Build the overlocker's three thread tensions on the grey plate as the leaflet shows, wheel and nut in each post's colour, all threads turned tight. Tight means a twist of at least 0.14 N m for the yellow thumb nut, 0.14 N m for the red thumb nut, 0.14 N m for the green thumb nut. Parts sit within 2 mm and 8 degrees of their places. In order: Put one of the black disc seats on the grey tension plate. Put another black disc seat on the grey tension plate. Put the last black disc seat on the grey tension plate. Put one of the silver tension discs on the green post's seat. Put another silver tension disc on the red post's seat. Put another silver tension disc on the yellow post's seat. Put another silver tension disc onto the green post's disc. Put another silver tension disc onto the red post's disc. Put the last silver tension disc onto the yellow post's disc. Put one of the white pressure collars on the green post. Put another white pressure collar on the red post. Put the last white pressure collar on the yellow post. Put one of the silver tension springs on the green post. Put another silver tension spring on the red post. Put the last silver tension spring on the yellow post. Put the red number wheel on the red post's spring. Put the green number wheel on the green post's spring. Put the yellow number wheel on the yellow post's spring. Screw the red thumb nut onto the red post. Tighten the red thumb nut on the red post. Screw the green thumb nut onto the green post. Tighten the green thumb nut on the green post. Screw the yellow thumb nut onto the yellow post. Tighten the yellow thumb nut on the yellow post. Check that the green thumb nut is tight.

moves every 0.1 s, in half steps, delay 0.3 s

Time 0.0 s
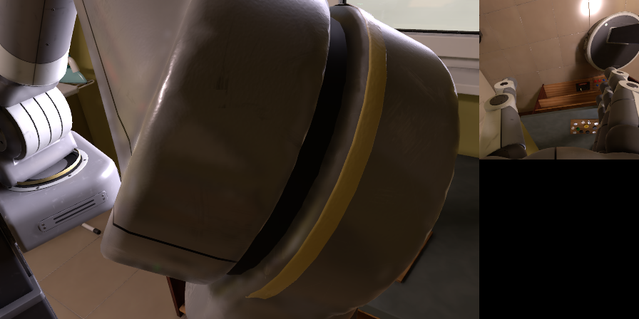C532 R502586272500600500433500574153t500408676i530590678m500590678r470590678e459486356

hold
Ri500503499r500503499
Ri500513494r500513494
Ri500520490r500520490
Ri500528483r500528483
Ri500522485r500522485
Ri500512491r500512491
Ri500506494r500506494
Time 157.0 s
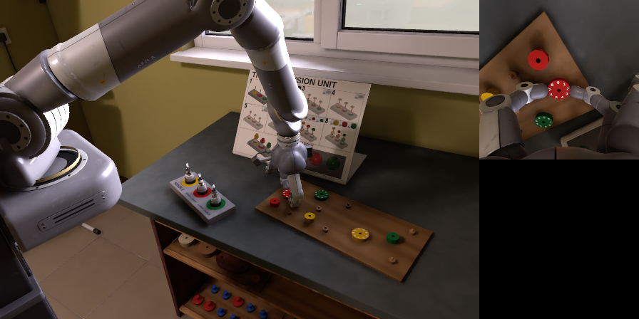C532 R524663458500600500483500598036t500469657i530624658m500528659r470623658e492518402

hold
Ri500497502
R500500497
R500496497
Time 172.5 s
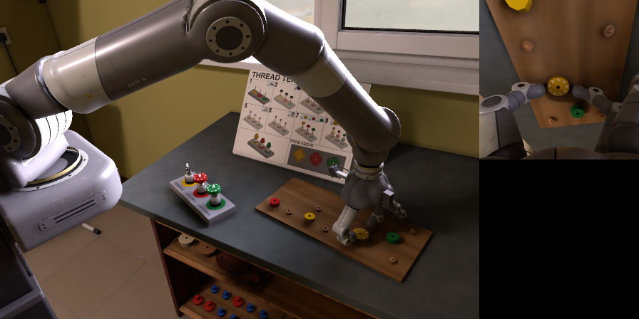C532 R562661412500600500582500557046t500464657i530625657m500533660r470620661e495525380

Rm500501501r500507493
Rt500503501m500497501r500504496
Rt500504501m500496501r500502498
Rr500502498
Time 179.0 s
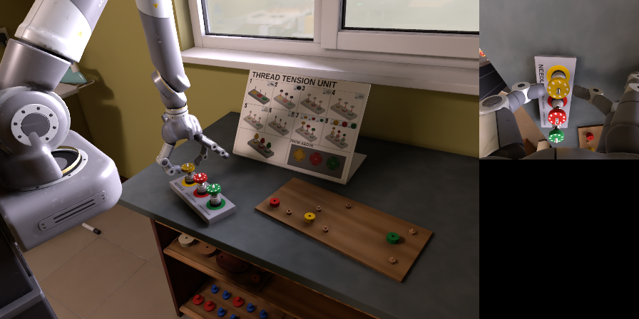C532 R450646480500600500582500557046t500464658i530622659m500533660r470621661e450488438

R512446493
R522444489
R529462486i500505496
R531484484
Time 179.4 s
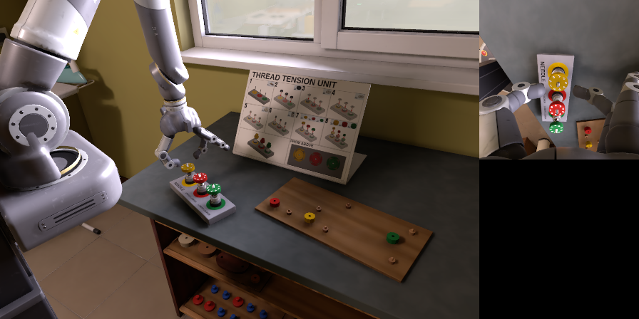C532 R450639480501600500582499557046t500464658i530621660m500533660r470624658e449484433

R523496490i500503497
hold
hold
hold
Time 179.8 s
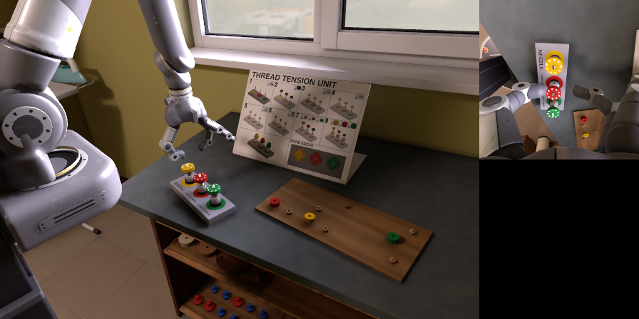C532 R456632477500600500582499557046t500464658i530625657m500533660r470624657e449480424

Ri500499501
Rt500494507i500495505m500507507r500496504
Rt500478517i500484512m500524516r500485511
Rt500460519i500473517m500544518r500474517
Rt500452511i500472516m500547510r500472516
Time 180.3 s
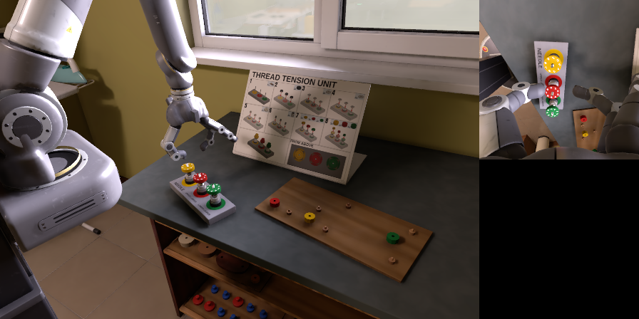C532 R456632477500600500582500557046t500464658i530625656m500533660r470624657e449480424

Rt500468504i500480511r500480511
Rt500483499i500490505
Rt500491498m500505499
Rm500502500
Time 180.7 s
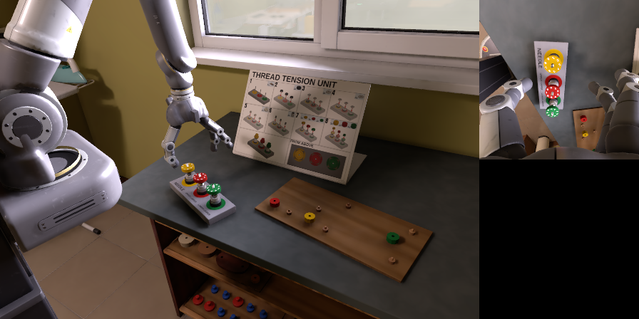C532 R456632477500600500582500557124t500428678i530601673m500576679r470601673e449480424

R500498500500498500500t500501499i500495500m500495500r500495500
R502490499500492500500t500511499i500488500m500487500r500487500
R505480496500486500500i500488500m500488500
R514474492500478500500t500510499i500489499m500489499r500490499e509492468
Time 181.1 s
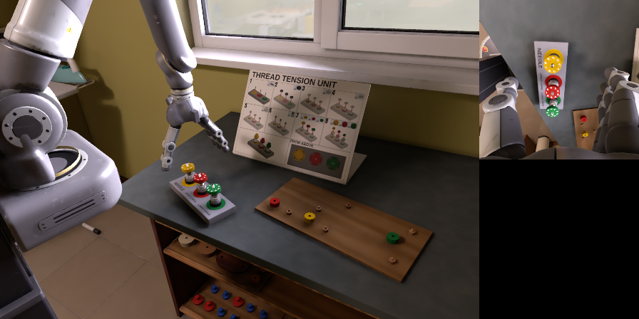C532 R456632477500600500582500557153t500409676i530591678m500591678r470591678e449480424

R526478485500472500500t500508500i500489500m500489500r500490500
R542496479498470501500t500507500i500488500m500488500r500489500
R551514474498468501500t500506500i500488500m500488500r500488500
R555524473500468500500t500507500i500488500m500488500r500489500
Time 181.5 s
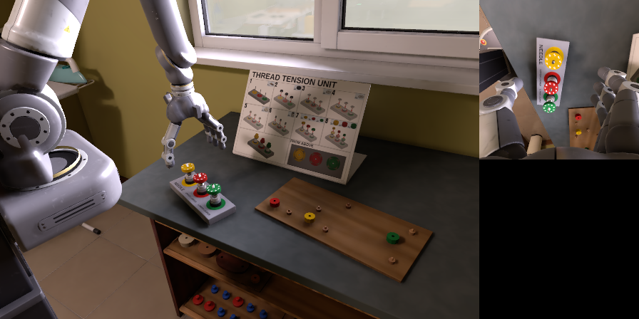C532 R458628476501600500575499566134t500420676i530577678m500577678r470577678e450478420

R557524472500468500500t500507500i500488500m500488500r500489500
R554524472500468500500t500508500i500488500m500488500r500488500
R555524473500468500500t500509500i500488500m500488500r500489500
R554524472500470500500t500510500i500488500m500488500r500488500
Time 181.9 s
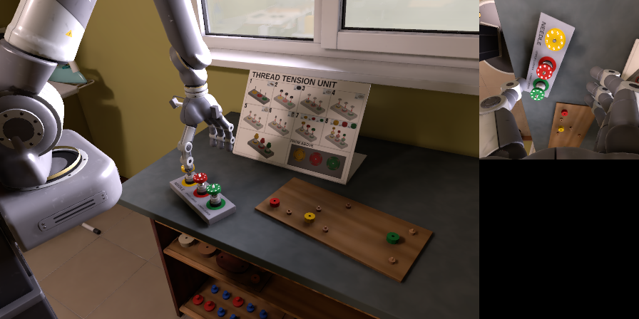C532 R468630471500600500557500582111t500427676i530563678m500562678r470564678e456480414

R554524472500470500500t500511499i500488500m500488500r500488500
R557524472502468499500t500511499i500488500m500488500r500488500
R554524472500468497500t500511500i500488500m500488500r500488500
R554522472499470498500t500511500i500488500m500488500r500488500
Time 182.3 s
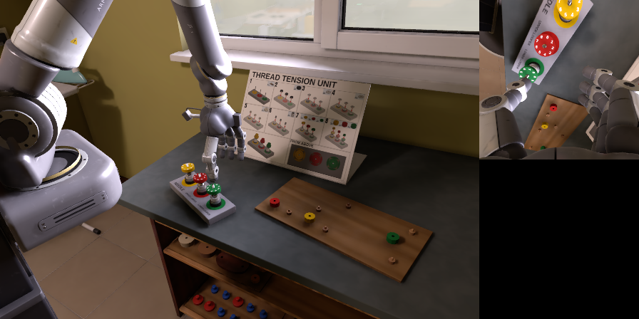C532 R480636464499600500536500593088t500436676i530548678m500548678r470550678e465485410

R554524472500468500500t500512500i500495500m500495500r500489500e537530469
R555524473500468500500t500512500i500495500m500495500r500494500e536532468
R555524473502468499500t500512500i500497500r500496500e531530471
R552522473502470499500t500512500i500497500e528530474
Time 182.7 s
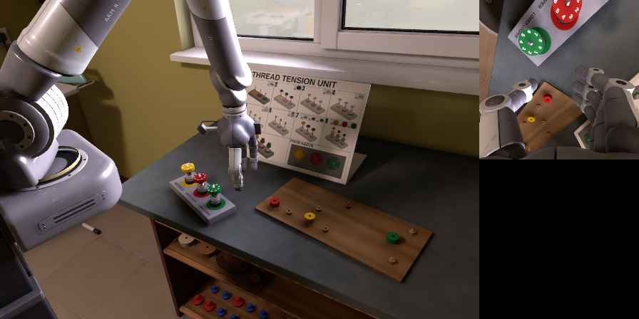C532 R492641458500600500512500599062t500449676i530534678m500534678r470536678e473491405

R551522474499470498500t500501500i500499500e526530475
R543522477499468498500t500502500i500497500m500498500r500497500
R535522483500468500500t500504500i500499500m500499500r500499500
R522518489500476500500
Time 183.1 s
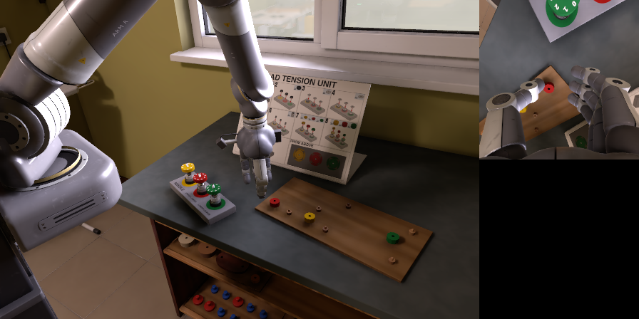C532 R504646452500600501487499599044t500462676i530529678m500529678r470529678e480498397

R512516493499484498500t500505500r500501500
R506508498500490497500t500502500r500500499
Rt500502499i500499500m500499500r500499499
R500500500500500500500t500502500i500501500m500501500r500501500
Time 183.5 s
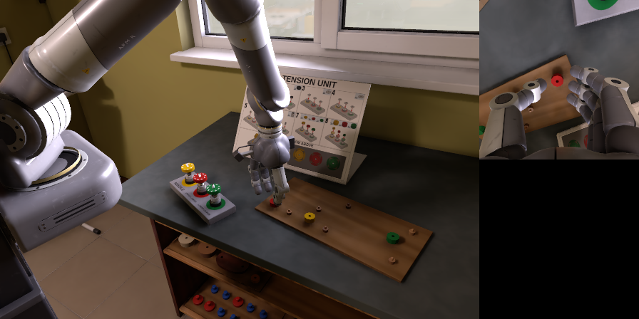C532 R512651448499600500466500594039t500465676i530528678m500528678r470527678e485504393

R500500500
Ri500501500m500501500
hold
R500508500500504500500
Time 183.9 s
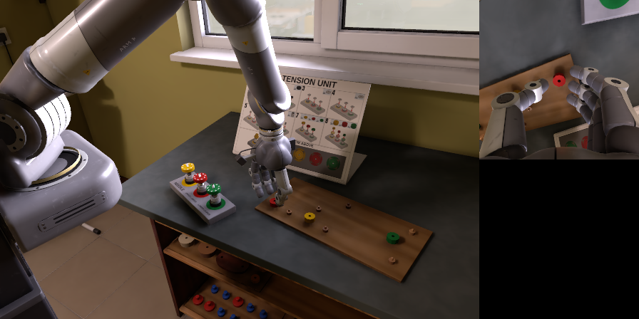C532 R512652447500600500462500592036t500468676i530528678m500527678r470527678e485505393

R500518500500506500500
R501522502500508500500
R500520500500506500500
R500516500
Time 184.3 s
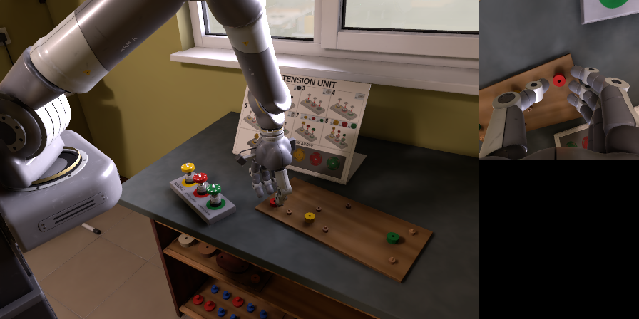C532 R513653448500600500463500593036t500469676i530528678m500528678r470528678e486505393

R500512500
hold
Rt500504500i500496500m500496500r500496500
Rt500505500i500495500m500495500r500495500
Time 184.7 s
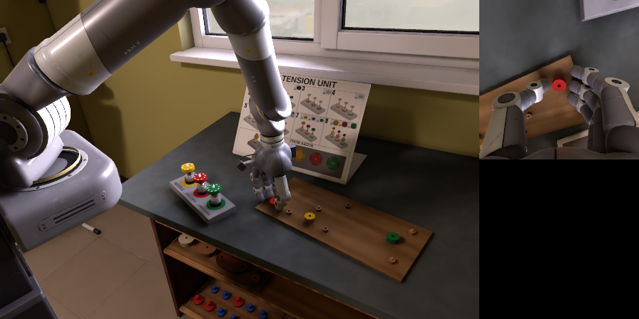C532 R513657448500600500466500594036t500469676i530528678m500528678r470528678e487508395

hold
Rt500505500i500495500m500495500r500495500
Rt500505500i500495500m500495500r500495500
Rt500505500
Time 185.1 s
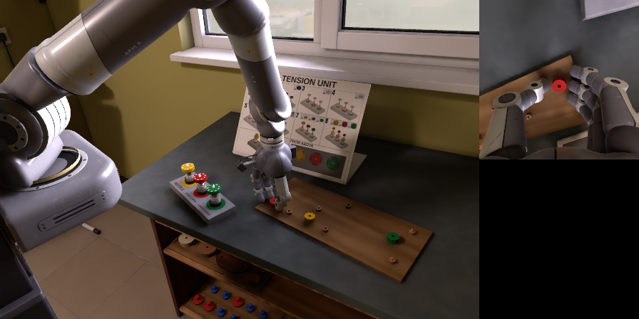C532 R513658447500600500466500594032t500471676i530526678m500526678r470526678e487508396

Rt500503499i500499500m500499500r500499500
Rt500506498i500499499m500498499r500499499
Rt500509497i500497499m500496499r500497499
Rt500509497m500495499
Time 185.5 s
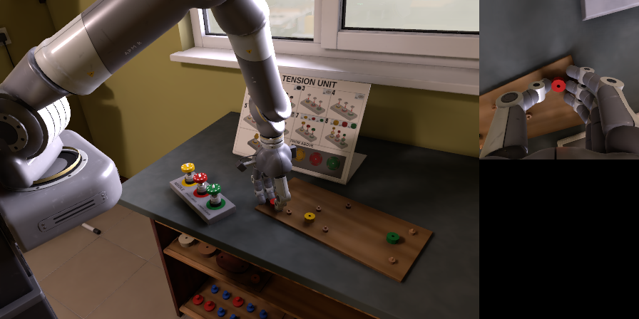C532 R513657447500600499466501594024t500474676i530520678m500521678r470521678e487508396

Rt500509497i500497499m500494498r500497499
hold
Ri500498500r500498500
hold
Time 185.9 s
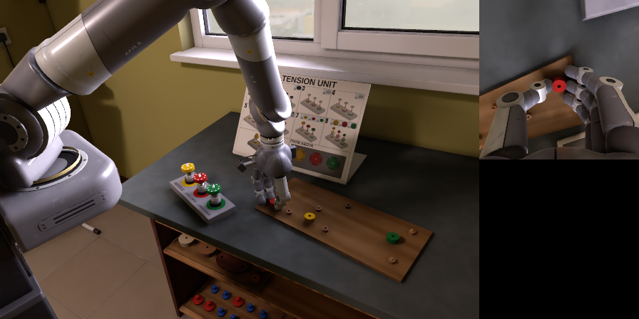C532 R513658447500600500466500594022t500477675i530518677m500521678r470518677e487508396

hold
R498498501
R498494501
R500488500t500507498m500491498
R500478500500498500500
R492460503500478500500
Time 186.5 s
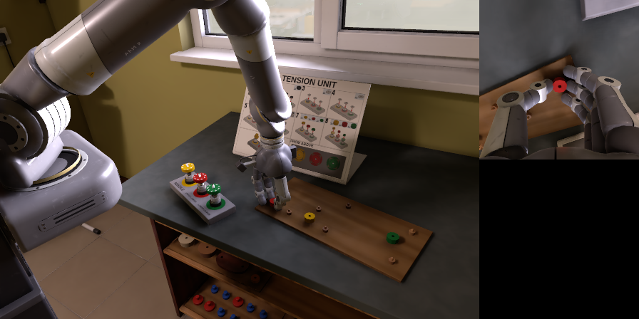C532 R513658448500600500466500594022t500478675i530516677m500523678r470516677e487508395

R479444506500454500500
R446440515500428500500t500505499
R415448527500406500500t500504499e472462489
R397458533500398500500m500491497
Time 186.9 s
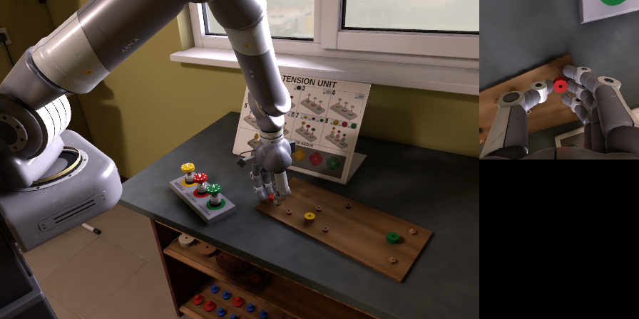C532 R512652448500600500460500592021t500479675i530516677m500523679r470516677e485505394

R393466534500396500500t500504499i500501500m500493498r500501500
R391468535498396501500t500503499
R389468536498396501500e482482516
R393470534500398503500m500492497
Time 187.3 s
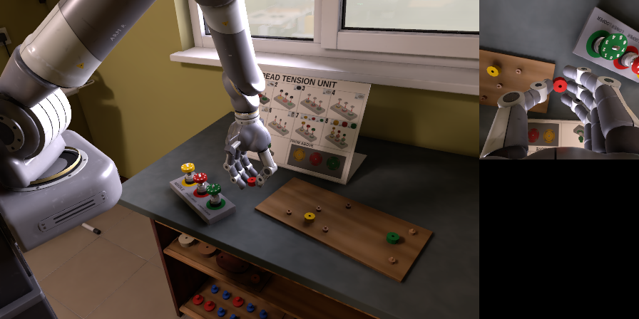C532 R496641453501600500412500548022t500478675i530516677m500523679r470516677e479496391

R401478532500400503500m500491497
R427500523501418502500
R456520515501442502500t500505499
R482518506500470503500i500499500r500499500
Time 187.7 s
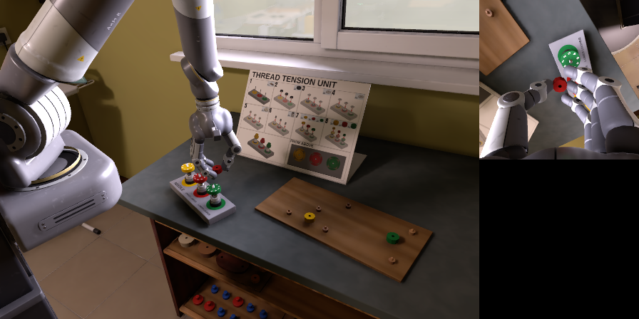C532 R472634461500600500404500471022t500478675i530516677m500523679r470517677e474491395

R496506501500492500500
R500500500500500500500
hold
Rt500504499i500501500m500493498r500501500
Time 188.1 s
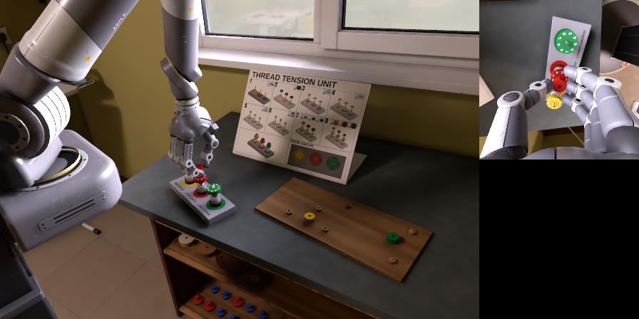C532 R461635465500600500428500431022t500477676i530516677m500522678r470517677e474492401

Rt500503499
hold
Rt500502499m500494498
R497502500t500503499m500492498
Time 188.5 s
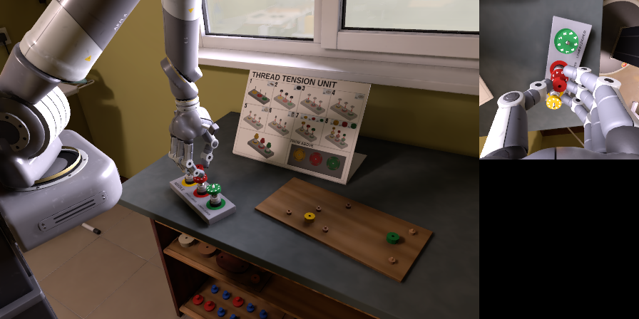C532 R461635465500600500428500431022t500477676i530516677m500522678r470516677e474492401

R497506500
R498508501t500505499
R500508500
R500510500
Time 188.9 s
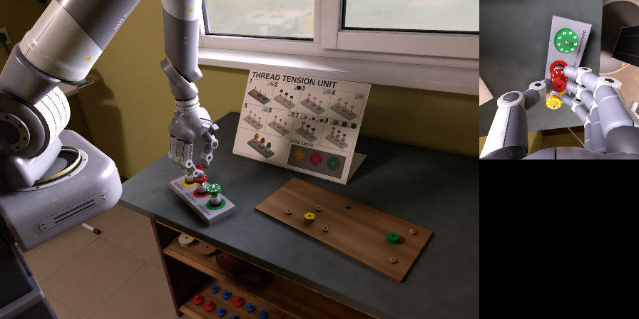C532 R460636465500600500428500431022t500477676i530517677m500522678r470517677e474492401

R500508500m500493498
R500508500t500504499m500494498
R500506500500522500500t500503499e486490515
R500504500500564500500e450462543
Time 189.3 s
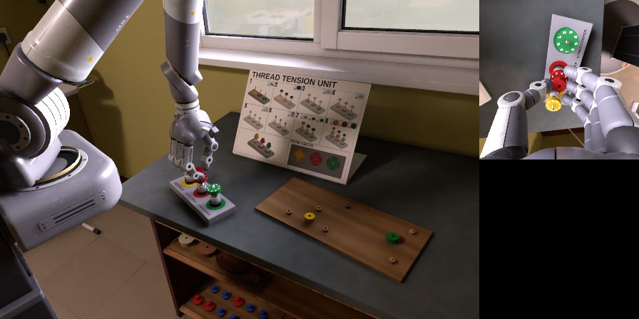C532 R460638465500600500428500431022t500477676i530517677m500522679r470517677e475493402

R500502500500594500500i500501500r500501500e437454553
R500500500500604500500
R502500499500606500500m500494498
R502500499500606500500t500505498i500499500m500493498r500499500
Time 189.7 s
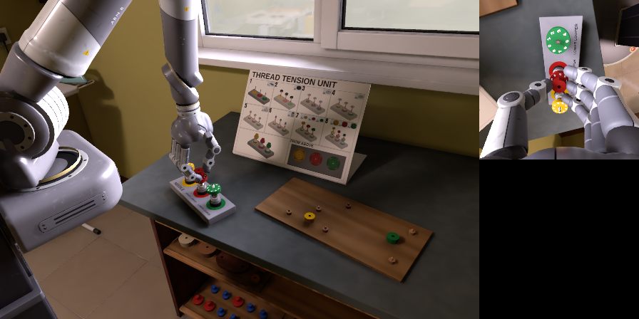C532 R460639465500600500410500457022t500477676i530517677m500522678r470517677e471490407

R500500500500606500500t500506498
R500500500500608500500
R500500500500610500500
R500500500500612500500
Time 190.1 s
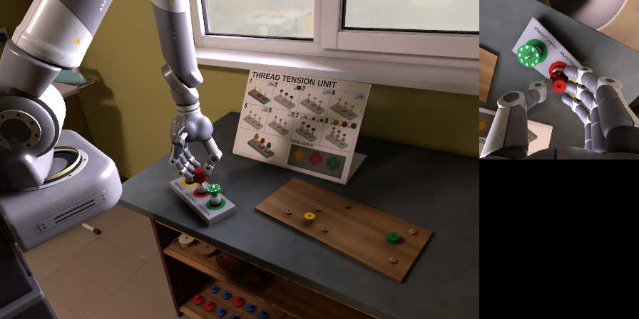C532 R460639465500600500406500535022t500476676i530517677m500522678r470517677e463485414

R500500500500614500500
R500500500498618501500
R499500498498618501500t500505498
R497500500500616500500
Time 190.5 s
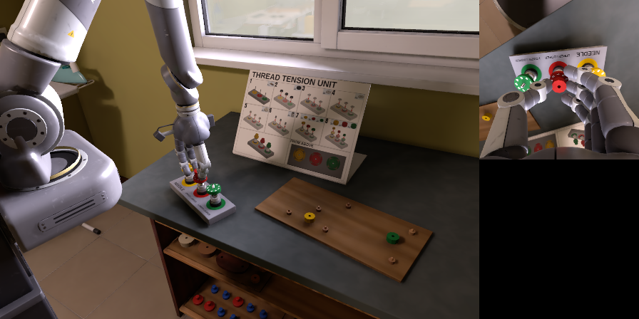C532 R460639464500600501465499593022t500477676i530516677m500521678r470516677e456482419

R498500501499616498500t500505499e470494523
R498500501499616498500
R500500500500618500500
R498500501500616500500
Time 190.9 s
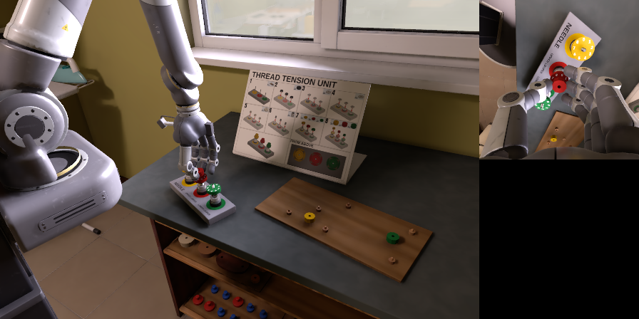C532 R460639464500600500551500586022t500477676i530516677m500522678r470516677e449480424

R498500501500616500500m500494498
R498500501500616500500t500504498i500501500r500501500
R498500501500616500500t500503499m500494499
R500500500500616500500
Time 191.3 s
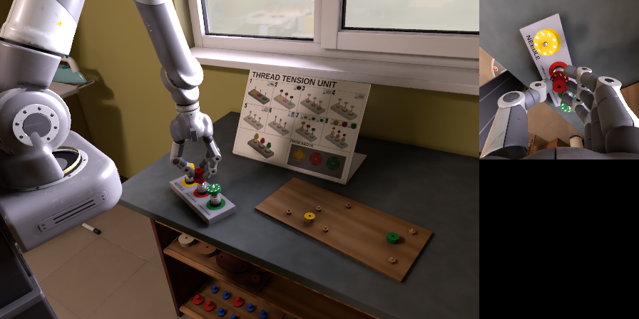C532 R460639464500600500599500514022t500477676i530516677m500522678r470516677e442479429

R500500500499616498500m500493498
R501500502499616498500t500504499m500492498
R500500503500616500500e473502520
R500500500500616500500m500494498
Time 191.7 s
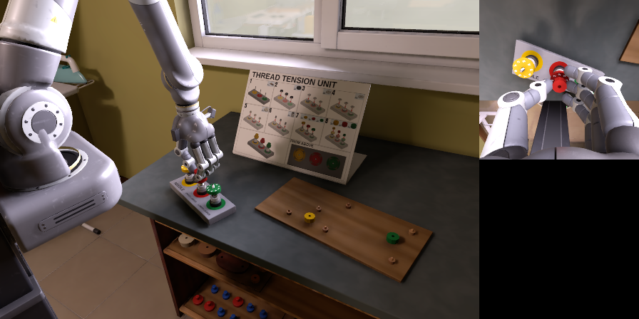C532 R460639464500600500573500432022t500477676i530517677m500522679r470517677e436479434

R500502500500616500500
R500502500500616500500t500503499
R500500500500616500500
R500500500499616498500e462510526
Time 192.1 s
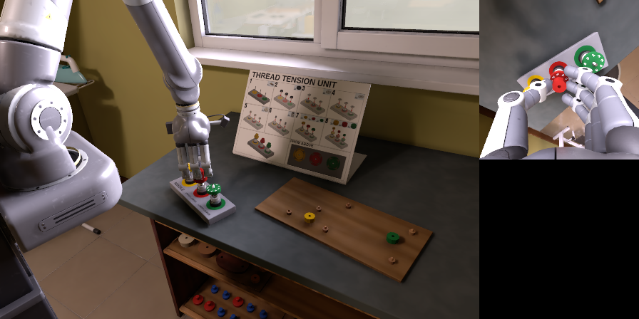C532 R460639465500600500493500400022t500477676i530517677m500522679r470517677e429479439

R500500500499616498500
R500500500500586500500t500501499m500497499
R500498500500544500500t500499500m500501500e475508514
R502498499500516500500t500498500i500502500m500502500r500502500
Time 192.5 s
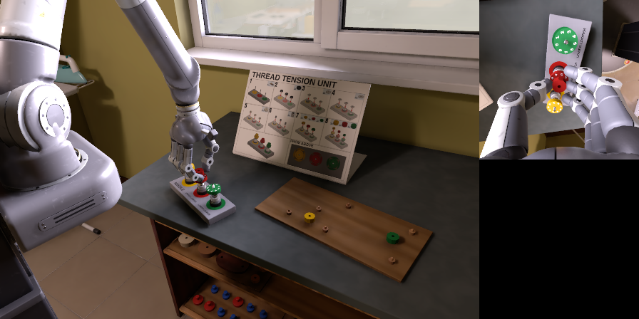C532 R460639465500600500418500443022t500477676i530517677m500522678r470517677e421481445

Rt500497500i500504500m500503500r500504500
Rt500496500i500505500m500504500r500505500
Rt500496500i500507501m500504500r500507501
Ri500506501m500502500
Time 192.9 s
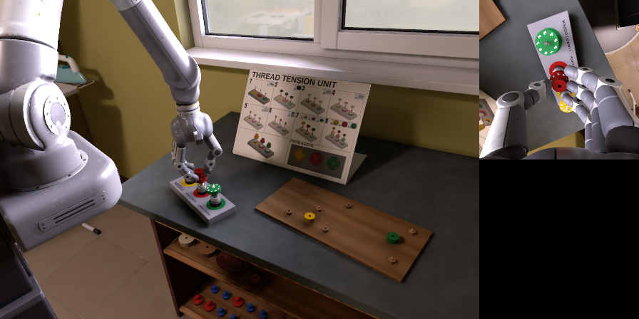C532 R460639465500600500404500472026t500475676i530518677m500524679r470518677e416483448

R500500500500498500500r500504501
R500500500500466500500
R500500500500420500500r500502500
R500498500500394500500i500501500
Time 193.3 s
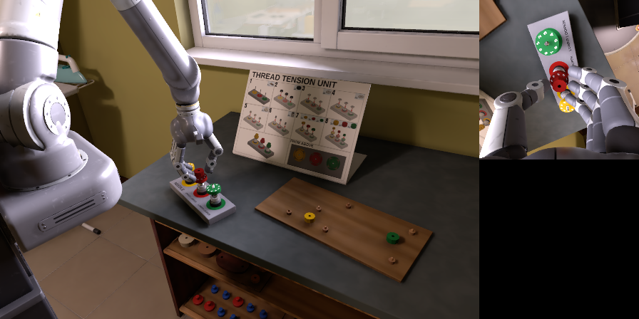C532 R460639465500600500404500471033t500471676i530525678m500527679r470525678e416483448

R500498500500386500500
R500500500500386500500
R500500500500388500500
R500500500500388500500
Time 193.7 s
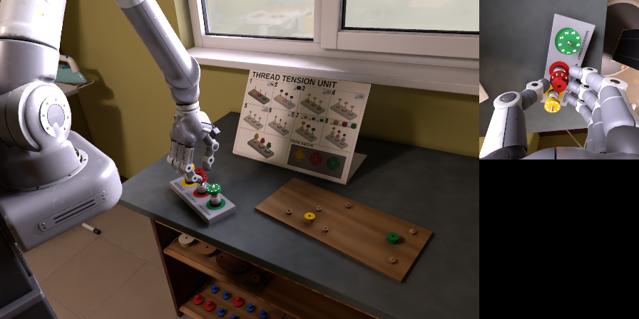C532 R460638465500600500438500421034t500471676i530526678m500527679r470527678e420481445

R499500498500388500500
R500500500500388500500
R500500500501388502500
R502500499501388502500e540498473
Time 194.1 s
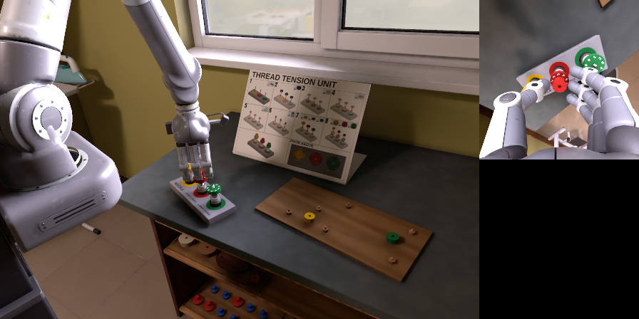C532 R460639465500600500520500402034t500471676i530527678m500527679r470527678e427479440

R502500499500388500500
R500498500500388500500
R498500501500388500500
R500500500500388500500
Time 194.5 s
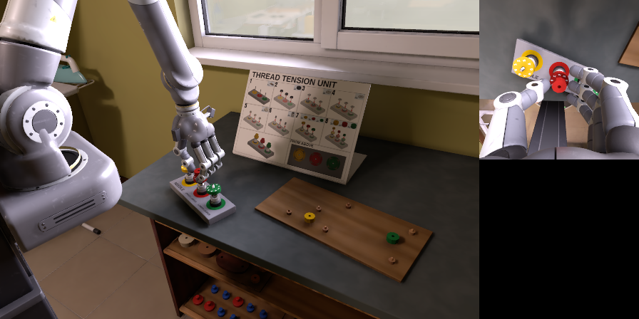C532 R460639464500600500588500452034t500471676i530527678m500527679r470527678e435479435

R502500499498388501500
R500500500498388501500e536504475
R500500500500388500500
R500500497500388500500
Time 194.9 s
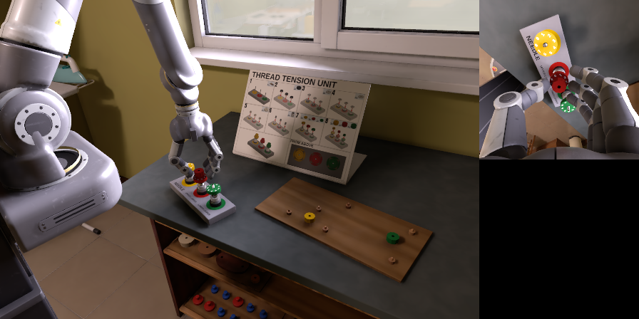C532 R460639465500600500593500536034t500471676i530527678m500527679r470527678e441479430

R499500498500388500500
R500500500500390500500
R500500500500388500500
R500500500498386501500
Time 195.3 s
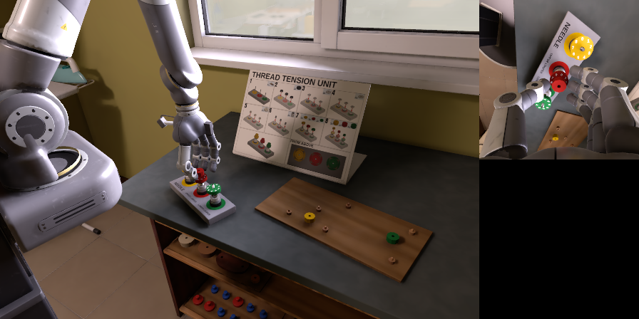C532 R460639464501600500533500594034t500471676i530527678m500527679r470527678e448480425

R500502500498388501500
R501502502500390500500
R500500500500392500500
R499500498500392500500
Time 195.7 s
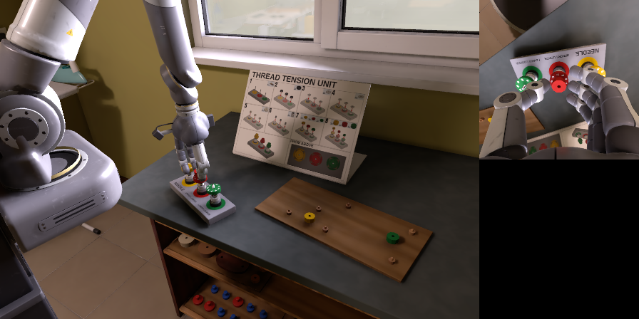C532 R460639465500600500450500587034t500471676i530527678m500527679r470527678e454481420

R500500500500394500500e534516472
R500500500500394500500t500506499i500495500m500494499r500495500
R503500500500396500500
R501502502500414500500i500495500m500494499e532518479
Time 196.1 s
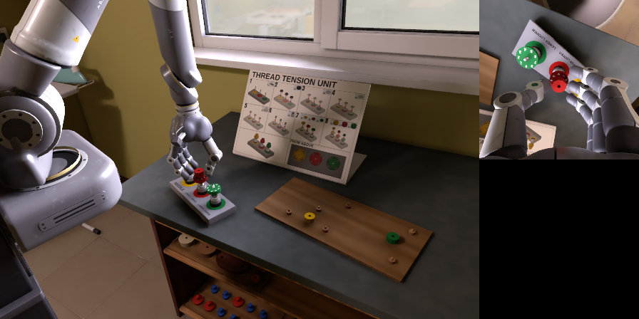C532 R460639465500600500402500521034t500471676i530527678m500527679r470527678e461484415

R500502500500454500500t500504500i500496500m500499500r500495500
R502500499t500502500i500500499m500499500r500499500
Rt500505498i500499499m500497499r500499499
Rt500508497i500498499m500494498r500498499
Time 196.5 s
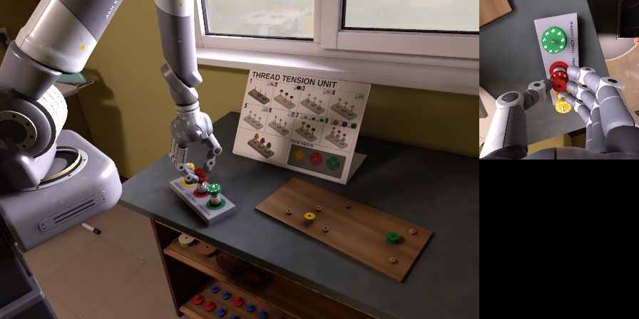C532 R460639465500600500411500455024t500476676i530522678m500523678r470523678e468488410

R500500500500516500500e487492512
R500500500500558500500t500508497i500496499m500493498r500497499e471482524
R499500498500594500500t500507498
R499498498500606500500
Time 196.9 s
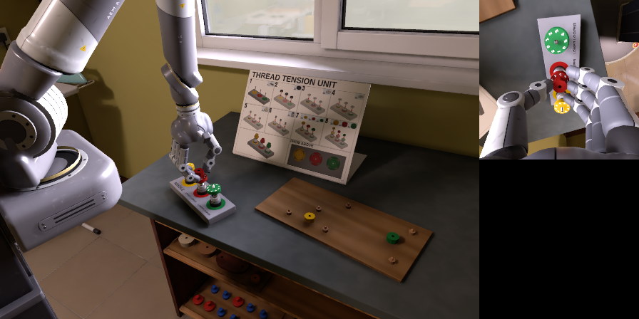C532 R461639465500600500411500455022t500478675i530520677m500523678r470520677e468488409

R499498498500608500500i500499500m500493498
R499500498500608500500r500499500
R497500500500610500500m500492498
R497498500500614500500
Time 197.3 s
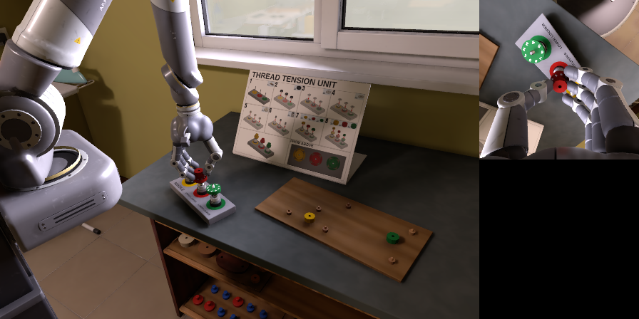C532 R461639464500600500402500521022t500478675i530517676m500523678r470518676e462485414

R497500500500616500500t500508497
R498500501500616500500i500499500r500499500
R498500501500618500500
R498500501500618500500
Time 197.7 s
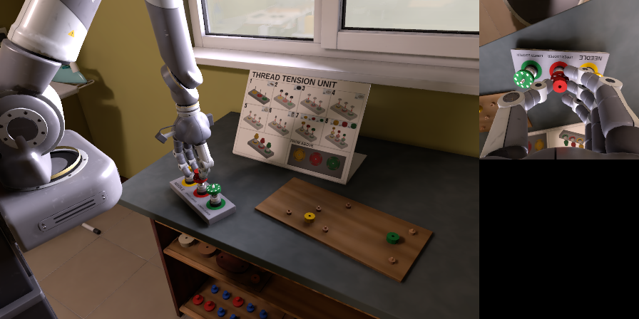C532 R460639464500600500452500588022t500478675i530517676m500523678r470517676e456482419

R498498501500618500500
R498500501500618500500
R500500503500616500500
R500500503500616500500
